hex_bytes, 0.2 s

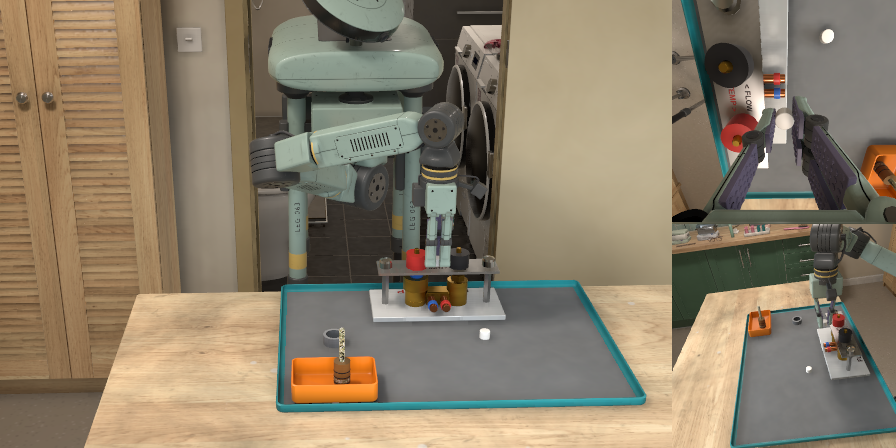R 182 738 1636, 0 100 -1, 3 -1 -100, 17. Base. Camera 879, 0 38 92, 100 0 0

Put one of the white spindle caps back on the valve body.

73068D70D800800800FF7800800800
